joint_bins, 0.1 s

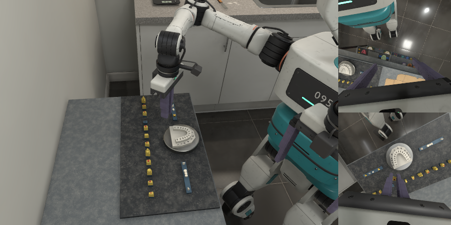R joints 111 65 -100 111 -79 96 -77, 415 -318 964, 1 -1 -100, 84 53 0, 13. L joints 121 36 -83 113 124 -102 83, 327 120 1094, 0 0 -100, 0 100 0, 128. Torso joints 317. Camera 746 226 1584, -38 -61 -70, -86 51 3

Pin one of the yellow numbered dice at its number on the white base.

127 127 128 136 128 125 110 15 128 128 128 128 128 128 128 255 128
